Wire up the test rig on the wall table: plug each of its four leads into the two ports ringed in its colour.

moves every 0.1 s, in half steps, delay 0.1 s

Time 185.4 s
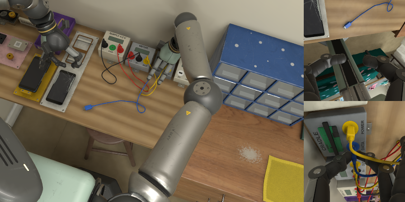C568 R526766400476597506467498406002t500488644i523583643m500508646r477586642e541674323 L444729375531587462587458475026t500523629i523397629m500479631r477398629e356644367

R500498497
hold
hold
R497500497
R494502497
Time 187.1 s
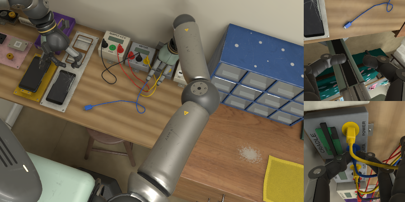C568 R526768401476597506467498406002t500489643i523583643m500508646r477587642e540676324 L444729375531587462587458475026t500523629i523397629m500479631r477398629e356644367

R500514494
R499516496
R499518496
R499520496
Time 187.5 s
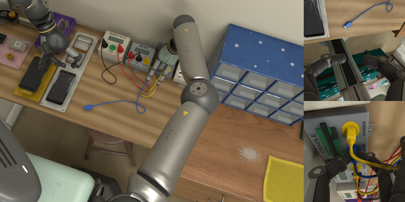C568 R526769401476597507467498406002t500489643i523583643m500508646r477587642e540676324 L444729375531587463587458475026t500523629i523397629m500479631r477398629e356644367

hold
hold
hold
R500520494
R502520493
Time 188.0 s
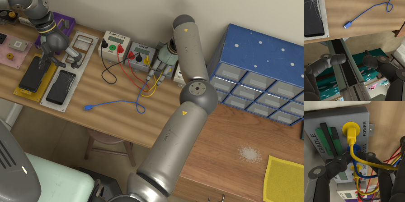C568 R526769401476597507467498406002t500489643i523583643m500509646r477587642e539676324 L444729375531587463587458475026t500523629i523397629m500479631r477398629e356644367

hold
hold
R502512493t500519490i500501499m500466478r500504497
R502504493t500505497i500509494m500485491
R502502493t500489501i500513492m500509499r500510493
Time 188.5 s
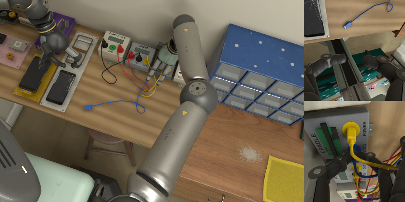C568 R526769401476597507467498406002t500489643i523583643m500509646r477587641e539676324 L444729375531587462587458475026t500523629i523397629m500479631r477398629e356644367

R502496493t500484502i500513491m500518501r500517487
R500482494t500482502i500512491m500520501r500515488
R499464496503500500500t500488501i500507493m500513501r500508493
R496450493509500497500t500495500i500507493m500504500r500504496
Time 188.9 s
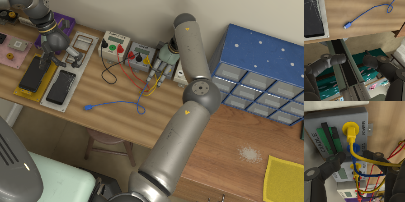C568 R526767401476597506467498406033t500474645i523597634m500525646r477600632e541675324 L445729375531587462587458475026t500523629i523397629m500479631r477398629e356644367

R493440490517500495500t500499500i500504496 L500500497
R495432486529500490500i500502498r500504496
R496424484539500486500r500504496
R495416477542500486500
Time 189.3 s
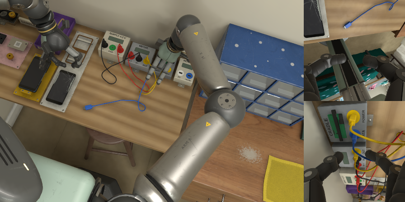C568 R525753399482596522467516407038t500471645i523598633m500527646r477600632e553669314 L445730375531587462587458475026t500523629i523397629m500479631r477398629e356644367

R493410469539500489500i500502498
R493428457509500497500
R496456446471498510500
R496474449457498516500
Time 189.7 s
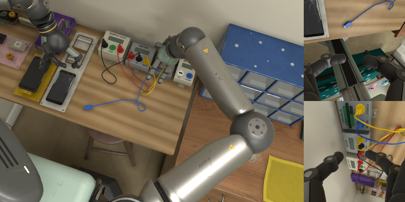C568 R525737392487592537468531411038t500471645i523596635m500527646r477600632e565664298 L445729375531587463587458475026t500523629i523397629m500479631r477398629e356644367

R496484455460498516500e472464529
R496490463468498513500e474464525
R499490473478500509500e478474520
R499494484487500504500
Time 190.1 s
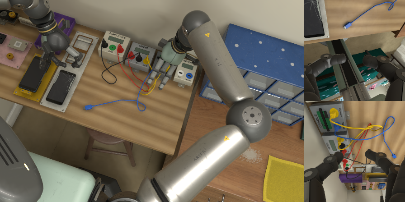C568 R524734383477596512467504406038t500471645i523596635m500527646r477600632e561656302 L445730375531587462587458475026t500523629i523397629m500479631r477398629e356644367

R499496493
hold
hold
hold
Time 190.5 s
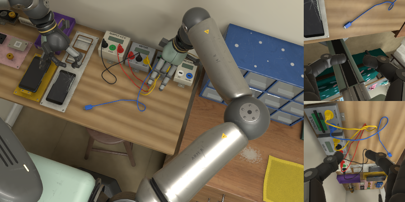C568 R525733382476597508467500406038t500471645i523596635m500527646r477600632e560655304 L445730375531587462587458475026t500523629i523397629m500479631r477398629e356644367

hold
Rt500499501i500503498m500501501
Rt500490504m500510503
Rt500473505i500504497m500527504
Rt500462501i500505496m500539500
Rt500464497i500504496m500536497
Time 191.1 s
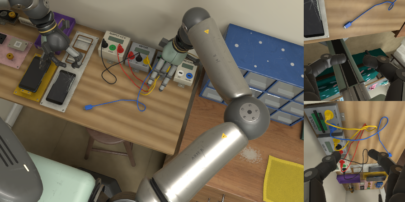C568 R525733382476597508467500406058t500462648i523599633m500538650r477600632e560655304 L445730375531587462587458475026t500523629i523397629m500479631r477398629e356644367

hold
Rt500486496
hold
hold
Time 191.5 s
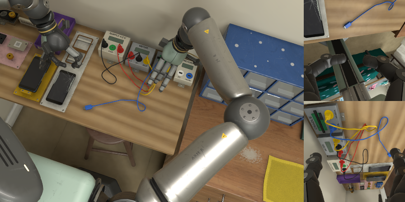C568 R525733382476597508467500406126t500428646i523602629m500573647r477600632e560655304 L445730375531587462587458475026t500523629i523397629m500479631r477398629e356644367

hold
R482504492501496499500t500502500m500498500r500503497e494494505 L486498502t500503500m500497500
R462510483500492497500t500506500m500494500e491486505 L471498508t500506500m500494500
R437520474500488494500t500509500m500491500 L450498514e478492488
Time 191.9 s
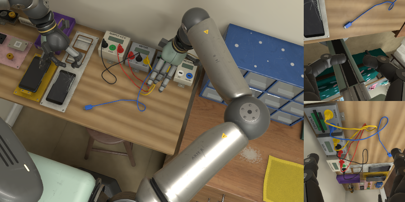C568 R523734382476597508468500405126t500426645i523602629m500573647r477600632e560654304 L444730376531587462587458475027t500523629i523397629m500479631r477398629e355644367

R415528467500482492500t500511500m500490500 L434500518
R398534461499478490500t500510499m500490499 L430498522
R390536458500476489500t500508499m500490499 L434498520
R387540455500474489500t500506500m500490500 L451498515e477514496
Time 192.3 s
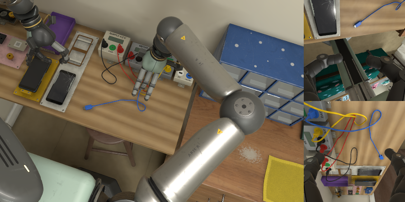C568 R506740375481598505480501402105t500437645i523602629m500560647r477599632e556654308 L431729380531587463587458475037t500528629i523397629m500473631r477398629e348643363

R387540455500474489500t500506500m500490500 L466500510
R387540455500476489500t500507500m500489499 L481500504
R388540454499476490500t500508500m500488494
R388542454499474490500t500508500m500488490e410510559
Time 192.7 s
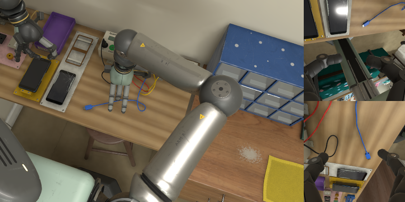C568 R482749366489599503499503400086t500444645i523602629m500548646r477599632e545656319 L423730383531587462587458475038t500528629i523397629m500473631r477398629e343645362

R394546457500474489500t500508499m500489487e405516556
R419558466499476490500t500509496m500490489e416528545
R444568475499480493500t500509493m500491494
R471560486500486494500t500509490m500491498
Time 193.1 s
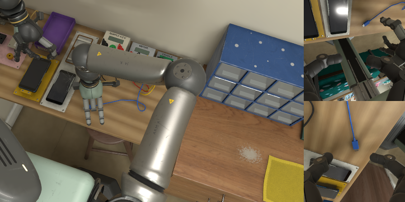C568 R460760357497600501519501402060t500453644i523602629m500532633r477599632e525660331 L423729383531587462587458475038t500528629i523397629m500473631r477398629e343644362

R486542491500490497500t500509487m500494499
R496520496499494499500t500510490m500496500
R499506496t500509494m500498500
Rt500507498
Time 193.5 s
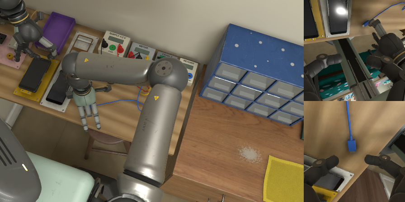C568 R455770356500600500527500404040t500466631i523602629m500524631r477599632e518666334 L423730383531587462587458475038t500528629i523397629m500473631r477398629e343644362

Rt500506500
Rt500501501m500497499r500503497
Rt500503501m500500499r500504496
R503498500m500501500 L503498497
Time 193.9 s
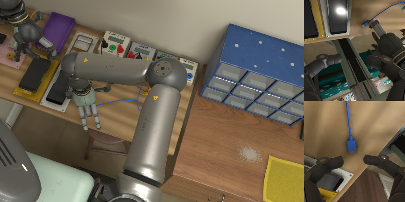C568 R455770356500600499527499404031t500473629i523602629m500522630r477599633e518666334 L423730383531587462587458475038t500528629i523397629m500473631r477398629e343645362

Rr500504496
R504498499m500500501 L503498497
hold
hold
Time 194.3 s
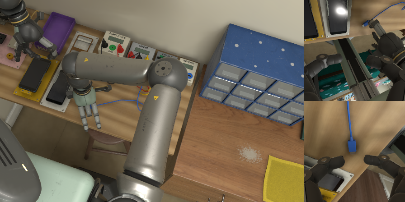C568 R456770356500600499527499404030t500475630i523602629m500523631r477599633e518666334 L423730383531587462587458475038t500528629i523397629m500473631r477398629e344645362

Rr500504496
Lt500502502m500498502
Lt500511510m500488510
Rr500504496 Lt500527517m500471516
Lt500540514m500465513
Lt500536506m500471506
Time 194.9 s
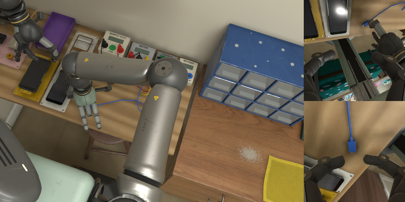C568 R456770356500600499527499404029t500475629i523602629m500522631r477598633e518666334 L423730383531587462587458475075t500545643i523397629m500452645r477398629e344645362

Lt500523499m500480500
Rr500504496
hold
Rr500506494
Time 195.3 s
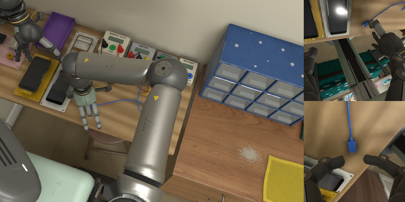C568 R456770356500600499527499404029t500475629i523602629m500522631r477598633e518666334 L423730383531587462587458475126t500574645i523397629m500426647r477398629e344645362

R499506499 Lt500497500m500504500
R497518500 Lt500493500m500508500
R497530500r500504496 Lt500491500m500510500
R499536501 Lt500490500m500510500
R499536501 Lt500491500m500510500
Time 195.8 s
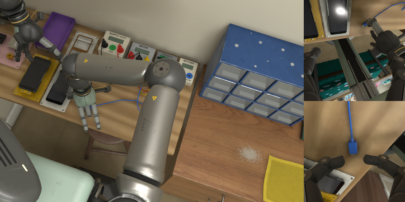C568 R455774356500600499527499404029t500475629i523602629m500522631r477599632e517668334 L423730383531587462587458475117t500568645i523397629m500434647r477398629e344645362

R499532499 Lt500492500m500510500
R500526497 Lt500494500m500511500
R502520496r500504496 Lt500494500m500511500
R502512496 Lt500493500m500511500
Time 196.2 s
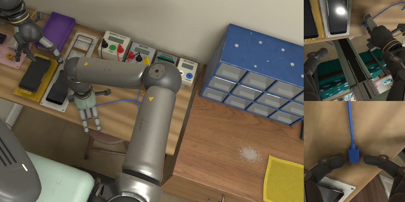C568 R455781357500600499527499404029t500475629i523602629m500522631r477598633e516673335 L423730383531587462587458475095t500559646i523397629m500447647r477398629e344645362

R501504499 Lt500493499m500511499
Rr500504496 Lt500492499m500511500
Rm500501500 Lt500492499m500511500
Lt500491500m500512500
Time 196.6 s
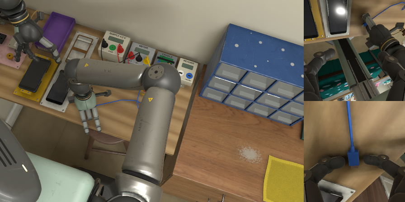C568 R455783357500600499527499404029t500476629i523602629m500522631r477598633e515674335 L423729383531587463587458475074t500551645i523397629m500460646r477398629e344645362

Lt500491500m500506500
Rr500504496 Lt500491500m500505500
Lt500491500m500504500
Lt500490500
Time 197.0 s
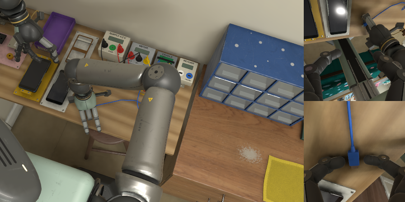C568 R455783357500600500527499404029t500476629i523602629m500523631r477598633e515674335 L423730383531587462587458475055t500542645i523397629m500470647r477398629e344645362

Rr500507494 Lm500501500
Lt500495499i500502501m500509498r500501501
Rr500504496 Lt500499500i500501500m500501500r500499500
Rt500503500m500497500 Lt500497500i500499500
